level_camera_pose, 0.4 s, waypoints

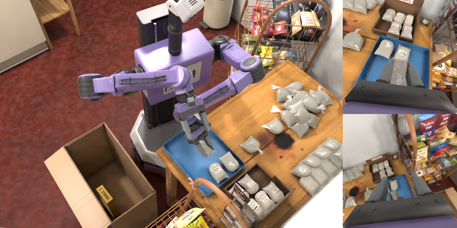R 107 1078 605, 33 67 -66, -90 0 -45, 63. L 168 1321 646, 51 70 -51, -71 0 -70, 36. Base. Camera 2178, 1 85 53, 100 -1 0
R527770401533567434410500455063 L542830412551570449429500430036 B500500500

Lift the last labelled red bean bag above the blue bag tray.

R528771403539569440410516460063 L544827411541574446431486429035
